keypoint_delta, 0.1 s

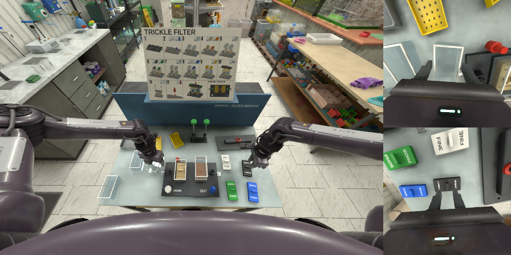R 310 641 260, 0 100 0, 14 0 99, 28. L -202 683 281, 0 100 -1, 97 0 -24, 74. Base. Head 0 52. Camera 725, 0 79 61, 100 0 0

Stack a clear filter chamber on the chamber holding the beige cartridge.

R500500500 L499504500501501500501501500 B500500500 E499500
